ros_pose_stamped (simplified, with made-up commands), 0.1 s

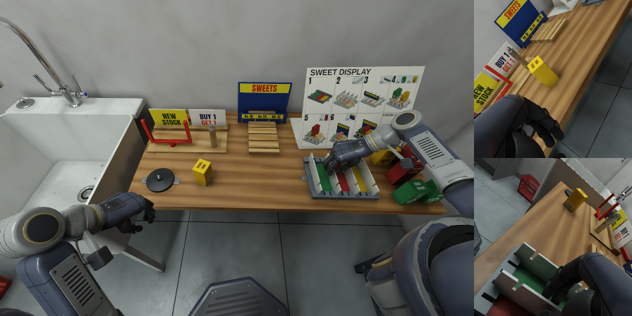R 438 -406 50, 2 9 -100, 18 98 9, 11, tips 15 34 124, 24 60 126, 7 61 125, -10 42 57, -22 41 52. L 332 199 102, 1 0 -100, -77 64 0, 14, tips 15 -32 124, 24 -61 126, 7 -60 125, -10 -40 66, -22 -40 59. Base. Camera 107 -14 614, 61 -10 -78, -16 -99 0
right_pose: {position: {x: 0.4379, y: -0.4059, z: 0.0504}, orientation: {x: 0.091, y: 0.995, z: 0.045, w: 0.005}}
right_gripper: {position: 0.0111}
right_thumb: {thumb_x: 0.0149, thumb_y: 0.0344, thumb_z: 0.1243}
right_index: {index_x: 0.0236, index_y: 0.0604, index_z: 0.1256}
right_middle: {middle_x: 0.0067, middle_y: 0.0605, middle_z: 0.1250}
right_ring: {ring_x: -0.0098, ring_y: 0.0423, ring_z: 0.0567}
right_little: {little_x: -0.0217, little_y: 0.0409, little_z: 0.0521}
left_pose: {position: {x: 0.3322, y: 0.1993, z: 0.1017}, orientation: {x: -0.422, y: 0.907, z: -0.001, w: 0.002}}
left_gripper: {position: 0.0135}
left_thumb: {thumb_x: 0.0146, thumb_y: -0.0324, thumb_z: 0.1242}
left_index: {index_x: 0.0235, index_y: -0.0614, index_z: 0.1258}
left_middle: {middle_x: 0.0066, middle_y: -0.0604, middle_z: 0.1249}
left_ring: {ring_x: -0.0099, ring_y: -0.0401, ring_z: 0.0655}
left_little: {little_x: -0.0217, little_y: -0.0396, little_z: 0.0593}
base: {forward: 0.0000, left: 0.0000, turn_left: 0.000}

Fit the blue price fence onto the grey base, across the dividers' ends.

right_pose: {position: {x: 0.4482, y: -0.3995, z: 0.0747}, orientation: {x: 0.117, y: 0.992, z: 0.048, w: 0.006}}
right_gripper: {position: 0.0139}
right_thumb: {thumb_x: 0.0149, thumb_y: 0.0323, thumb_z: 0.1247}
right_index: {index_x: 0.0236, index_y: 0.0609, index_z: 0.1256}
right_middle: {middle_x: 0.0066, middle_y: 0.0609, middle_z: 0.1249}
right_ring: {ring_x: -0.0098, ring_y: 0.0411, ring_z: 0.0608}
right_little: {little_x: -0.0212, little_y: 0.0399, little_z: 0.0562}
left_pose: {position: {x: 0.3322, y: 0.1994, z: 0.1016}, orientation: {x: -0.422, y: 0.907, z: -0.001, w: 0.002}}
left_ring: {ring_x: -0.0099, ring_y: -0.0398, ring_z: 0.0651}
left_little: {little_x: -0.0215, little_y: -0.0396, little_z: 0.0593}
base: {forward: 0.0000, left: -0.0001, turn_left: 0.000}
